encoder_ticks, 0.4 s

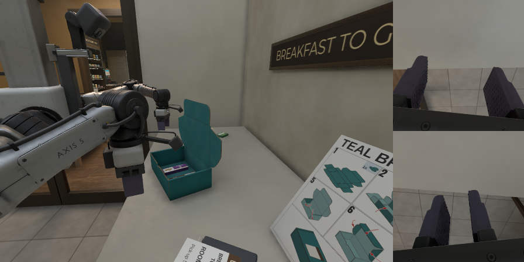R joints 132 96 -112 132 101 -107 39, 301 -439 172, 0 0 -100, 0 -100 0, 26. L joints 104 44 -101 114 99 -85 40, 470 184 124, 0 0 -100, -47 -88 0, 70. Torso joints 199. Base. Camera 322 -816 408, 31 90 -30, 94 -33 -2
3554,3136,772,3553,3195,826,2494,26,3232,2554,898,3347,3171,1082,2507,70,199,0,0,2048

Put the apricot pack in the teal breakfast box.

3553,3135,771,3553,3194,826,2494,26,3213,2621,886,3221,3151,1070,2190,70,199,0,0,2048
